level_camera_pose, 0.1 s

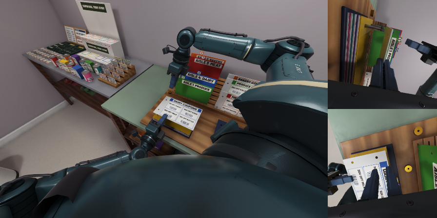R 45 338 455, -19 98 -2, 50 11 86, 16. L 5 431 324, 49 0 87, 0 -100 0, 2. Base. Head -35 49. Camera 515, 0 75 66, 100 0 0
R511585364481598498550511586016 L501608331549500587500400500002 B500500500 E500500

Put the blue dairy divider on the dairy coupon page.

R523578369479598502550509586016 L499609332549500587500400500000
